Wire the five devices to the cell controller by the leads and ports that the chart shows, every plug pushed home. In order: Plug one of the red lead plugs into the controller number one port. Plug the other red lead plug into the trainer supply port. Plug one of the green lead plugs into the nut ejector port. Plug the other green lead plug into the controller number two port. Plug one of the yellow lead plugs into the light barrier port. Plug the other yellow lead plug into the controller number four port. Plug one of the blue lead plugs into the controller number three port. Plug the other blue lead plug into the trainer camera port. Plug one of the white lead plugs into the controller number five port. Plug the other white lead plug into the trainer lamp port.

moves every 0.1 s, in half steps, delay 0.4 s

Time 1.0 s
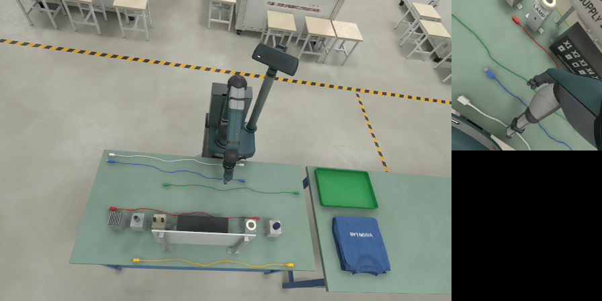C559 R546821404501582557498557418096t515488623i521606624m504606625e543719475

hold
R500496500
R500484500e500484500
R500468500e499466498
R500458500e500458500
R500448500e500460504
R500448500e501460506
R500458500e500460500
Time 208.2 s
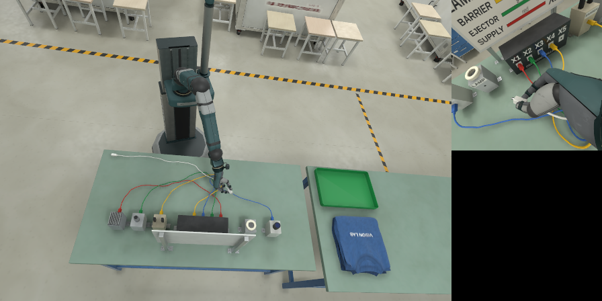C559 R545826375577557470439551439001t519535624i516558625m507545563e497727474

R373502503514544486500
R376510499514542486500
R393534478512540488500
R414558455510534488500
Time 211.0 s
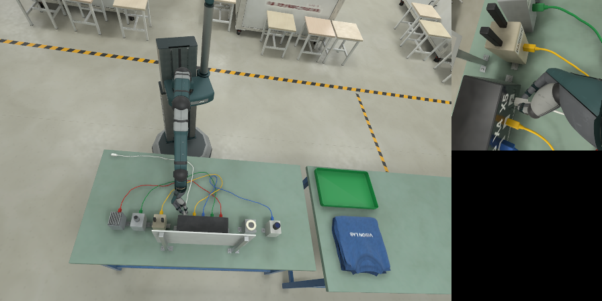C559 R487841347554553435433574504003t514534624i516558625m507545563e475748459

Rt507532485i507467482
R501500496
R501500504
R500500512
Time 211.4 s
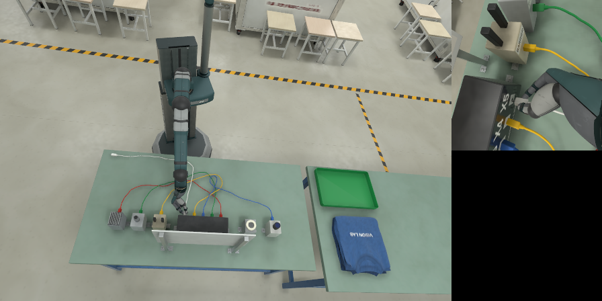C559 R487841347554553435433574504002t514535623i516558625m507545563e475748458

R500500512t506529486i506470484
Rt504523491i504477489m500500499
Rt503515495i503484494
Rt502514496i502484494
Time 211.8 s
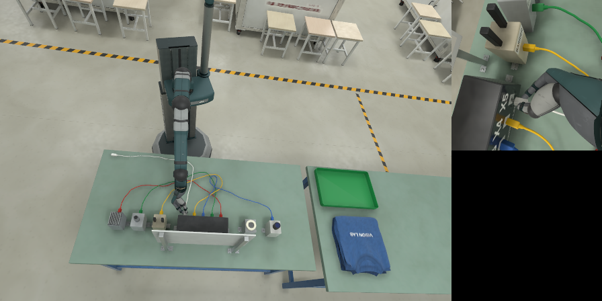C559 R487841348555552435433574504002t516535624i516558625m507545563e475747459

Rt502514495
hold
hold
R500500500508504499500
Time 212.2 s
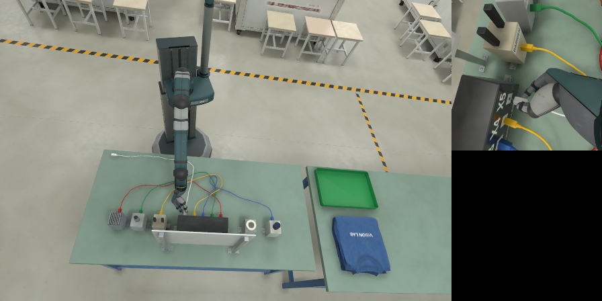C559 R487841349555552434433574504003t517534624i517558625m507546562e475746459

R500500500512506496500
R501500494508504499500
R500500490504502499500
R500498490
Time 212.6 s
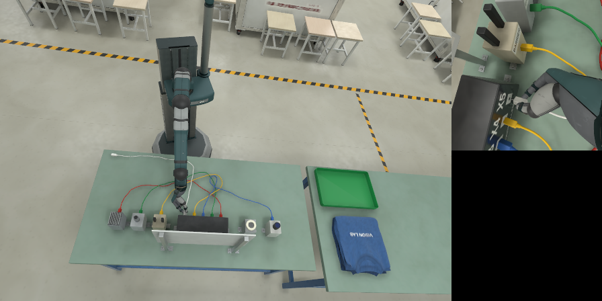C559 R487841349554553435433574504003t517534624i516558625m507545562e475746459

R501498492
R501498494
R499500494t503519493i503481492m500500501
Rt503522492i504478490
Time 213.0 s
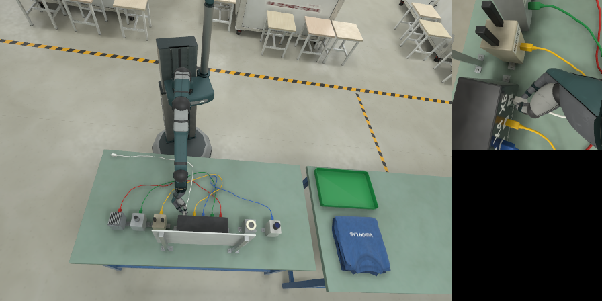C559 R487841347553556436434575511003t517534624i516558625m507545562e475749458

Rt504525490i505475488
Rt505528488i506472486
Rt505532485i506470484
Rt505533484i507469483
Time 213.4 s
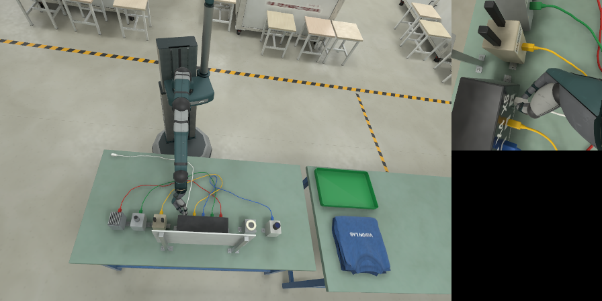C559 R487841347553556436434575511003t516534624i516558625m507545562e475750458

hold
Rt503530486
hold
hold
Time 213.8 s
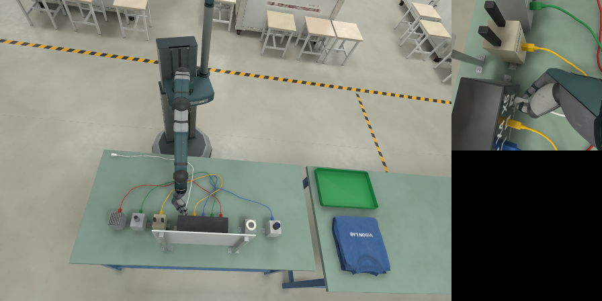C559 R487841347553556436434575511001t517535624i516557625m507545563e475750458

hold
hold
hold
R501500492
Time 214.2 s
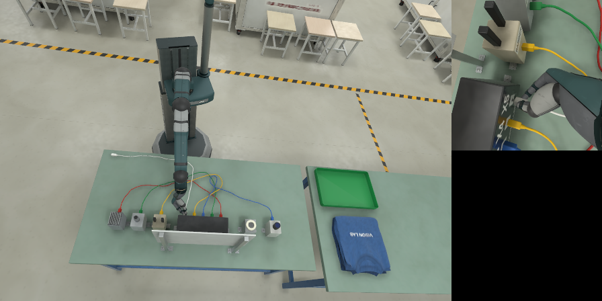C559 R487841347553556436434575511000t518537623i516557625m507545563e475750458

R502498488
R504498487
R504498485
R503496483
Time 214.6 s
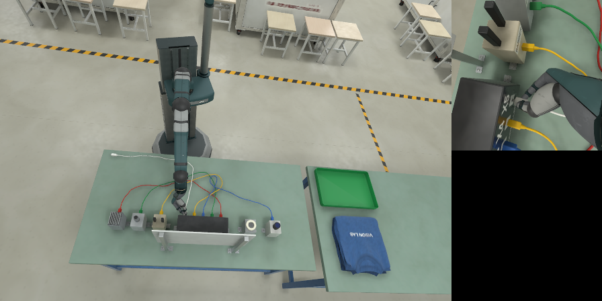C559 R487841347553556436434575511000t518537623i516557625m507545563e475750458

R503496481
R503498481
R502500484
hold
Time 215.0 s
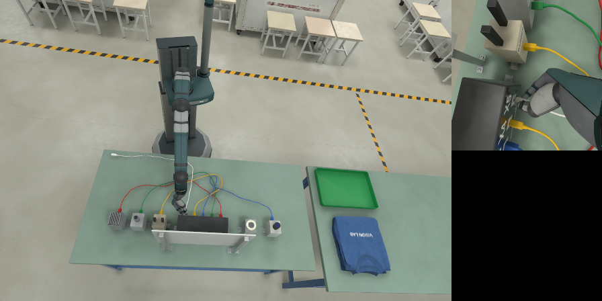C559 R487841345553556437434575511000t517537623i516557625m507545563e475752457

hold
R503498491t504522491i505474488
R501500496t501508497i501491497
R502500498t500499500i500501500
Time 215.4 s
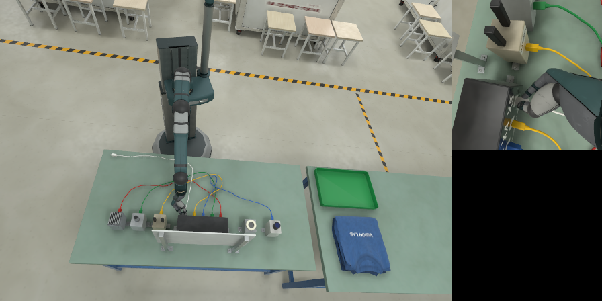C559 R487841344553556437434575511000t516537623i516558625m507545563e475754457

R502500498t500498500i500503500
R500500500t500496500i500504500
R496498503t500489500i500509499m500498503
R488482514500502500500t500488501m500499504
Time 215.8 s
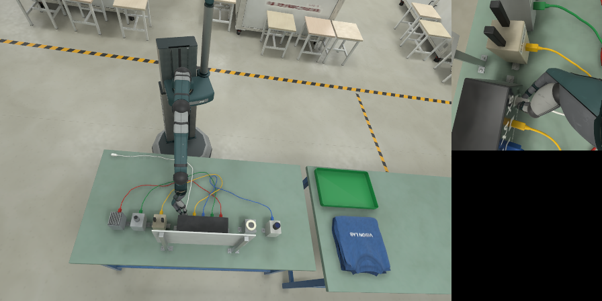C559 R487841344553556436434575511002t516536623i516559625m507546563e475753457

R478466526500504500500t500493501i500505500m500500506
R475460532500504500500m500500506
R478466528t500501500m499500506
R486478516m499499505
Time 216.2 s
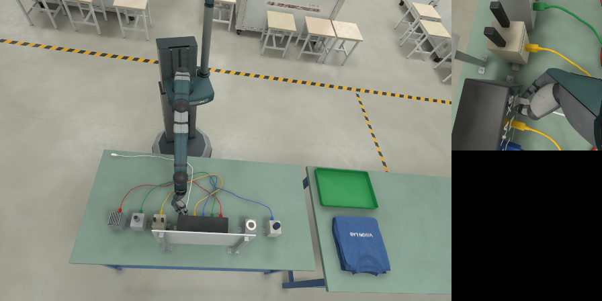C559 R487840345553556436434575511012t515528624i516566625m507544564e475752457

R495490507m500500502
R498496502m500500502
hold
hold
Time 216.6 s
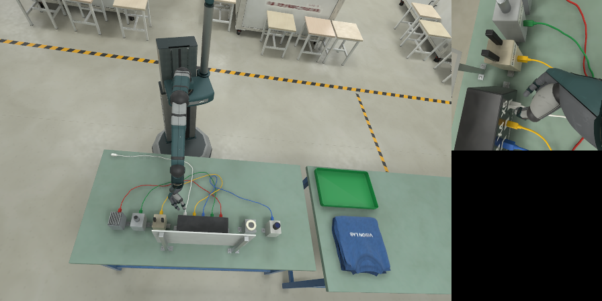C559 R482832351551555435435575512018t515524624i516570625m506544572e473741461

hold
R480492517497490507500
R459482535495476517500
R443476547493466523500
R434476555492460530500
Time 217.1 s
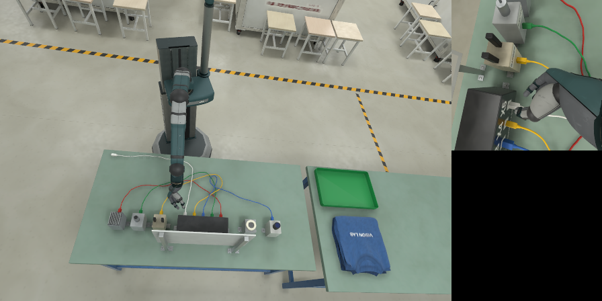C559 R481832351551556435434575512018t515524624i516570625m506544574e472739462

R430480557493458531500
R430484557493458533500
R430490557495460535500
R430494559498460537500
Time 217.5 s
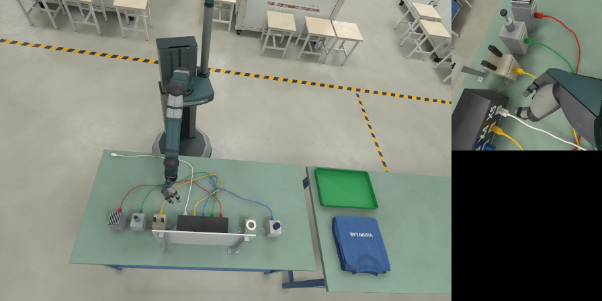C559 R472828360556560443424565495018t515524624i516570625m506544574e469731466

R432494559498460537500
R432496557498462539500
R432498557500462538500
R432498559500464540500
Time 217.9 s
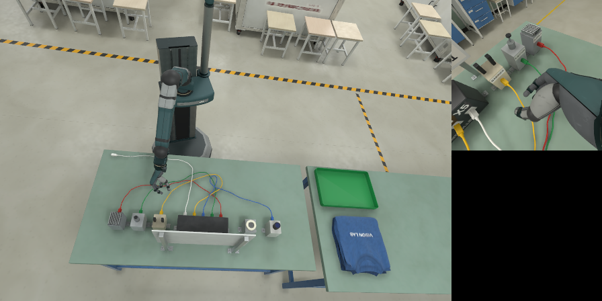C559 R456825373554572457416543467018t515524624i516570625m506544574e462721474

R434498559502464540500
R436498558504464540500
R436500558504466542500
R436500558506466542500
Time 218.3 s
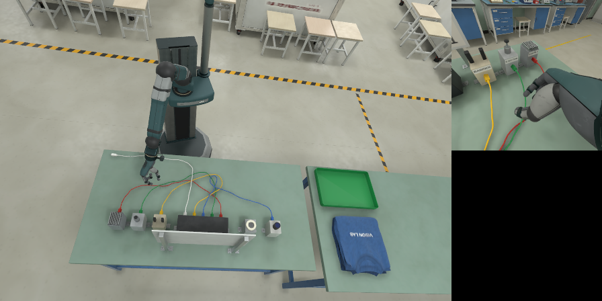C559 R441825386541586470421518442018t515524624i516570625m506544574e456715481

R436498558509466543500
R436500558509468543500
R436500558511470543500
R436502558513470543500
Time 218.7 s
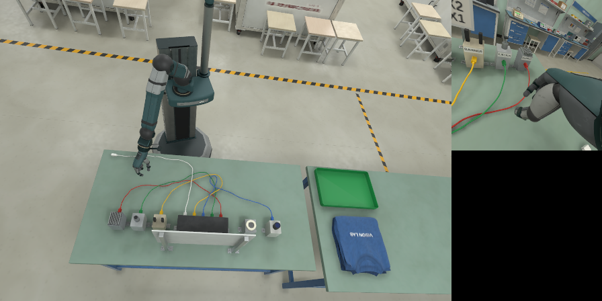C559 R426825400519596480437496423018t515524624i516570625m506544574e452710487

R436504558513470545500
R436508558515472544500
R436520560517474544500
R438530558517474544500
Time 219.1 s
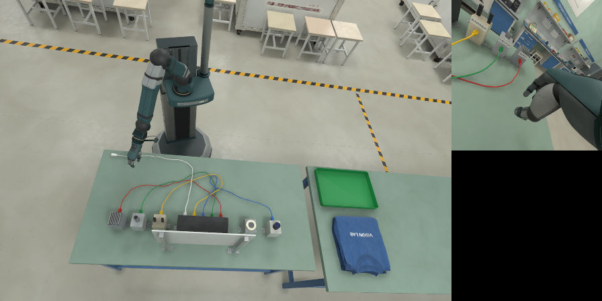C559 R411825412490599488461485409018t515524624i516570625m506544574e448707493

R440540556519476542500
R443544553518480538500
R454538544515484532500
R468530531512488523500
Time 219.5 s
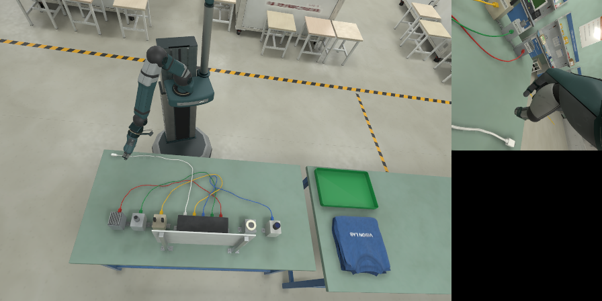C559 R395829427456590494489488401018t515524624i516570625m506544574e442707496

R481518519506494513500
R489508510503498508500
R495502505
hold
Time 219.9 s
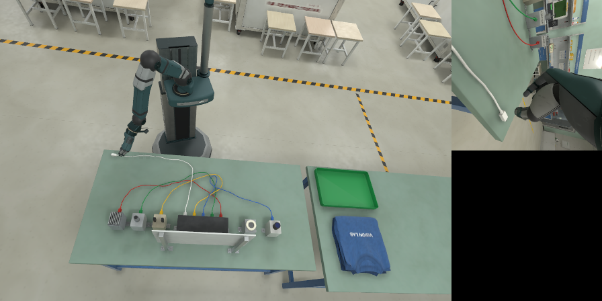C559 R385836435438579496503497400018t515524624i516570625m506544574e436712494

R498500500500500500500
R500500500
hold
hold
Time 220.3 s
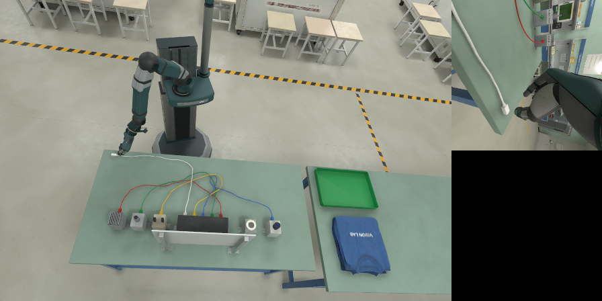C559 R383838437435576497505500400018t515524624i516570625m506544574e433714493

hold
R502498500
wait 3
R480520499501506496500
R459540498501512492500
R455550499500514490500
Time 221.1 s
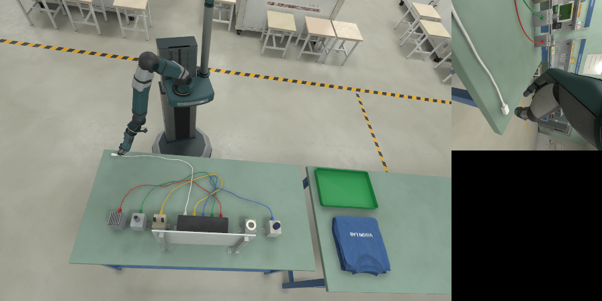C559 R384837437435576497505500400018t515524624i516570625m506544574e433713493

R462550500499512492500
R474544500499508496500
R484536500
R494520501
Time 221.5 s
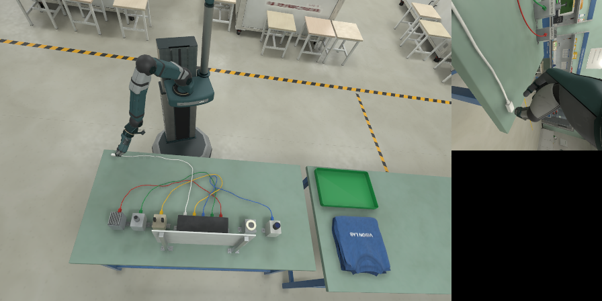C559 R378843437438578501499500400018t515524624i516570625m506544574e430717491

hold
hold
R500502500i500499500
Rt501505500i500496500
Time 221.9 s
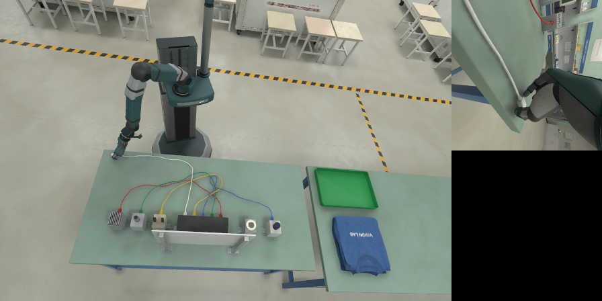C559 R373852437440580503494500400017t515524624i515570625m506544574e424725488

hold
Ri500495500
Rt501504500i500495500
Rt500504500i500495500
Rt500504500i500494500
Rt501504500i501494500
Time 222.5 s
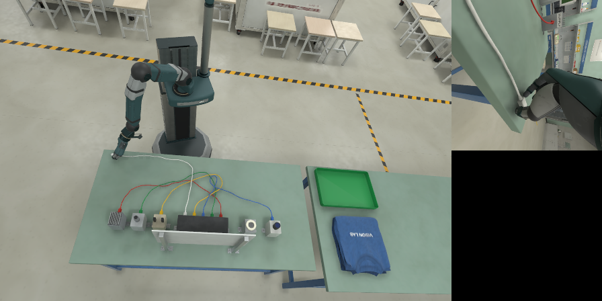C559 R373852437440580503494500400013t515528624i515568625m506544574e424726488

Rt501504500i501493500
Rt500504500i501492499
Rt500504500i501491499
Rt501507498i502489497
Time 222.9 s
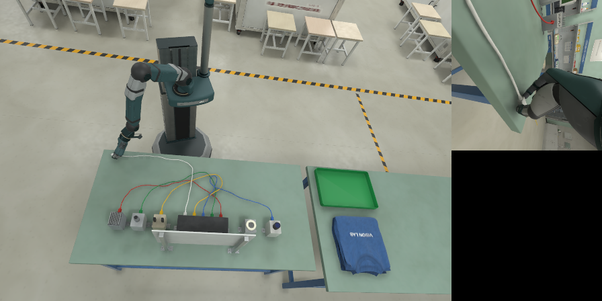C559 R373852437440580503494500400008t514531624i515564626m506544574e424726488

Rt502520492i504477490m500500497
Rt504532484i507467482
Rt504535482i507465480m500500497
Rm500500497
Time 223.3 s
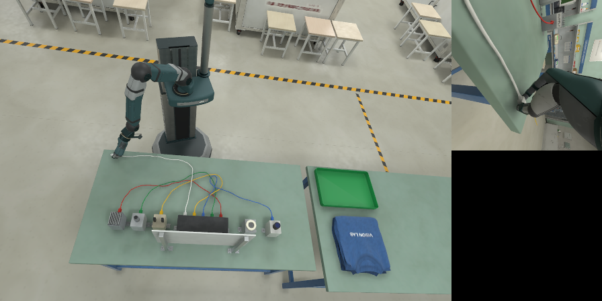C559 R373852437440580503494499400004t515534625i515560627m506544574e424726487

Rt505534483m500500497
R500498502m500500497
R502474500m500500497
R501446494t504531486i506467483m500500497
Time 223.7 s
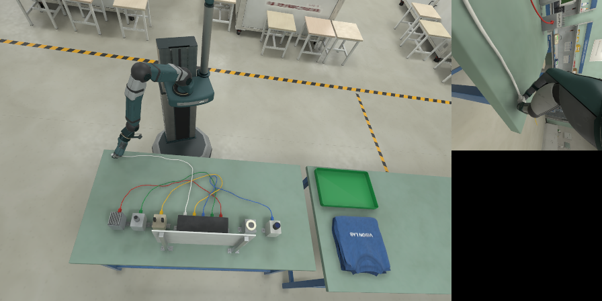C559 R373852437440580503494500400001t515535624i516558626m506544572e424726487

R500430484500498500500t503524490i504474488m500500497
R498428474500496500500t503517494i503481493m500500497
R498430464t503516494i503482493m500500497
R498434460500496500500
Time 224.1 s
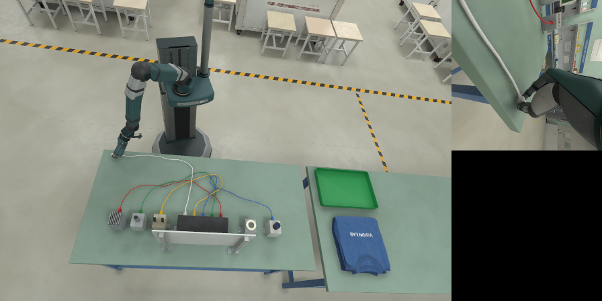C559 R373850437440580503494500400001t515535624i516558626m506544568e424724489

R498440462500496500500m500501498
R499448468500496500500
R501468480
hold
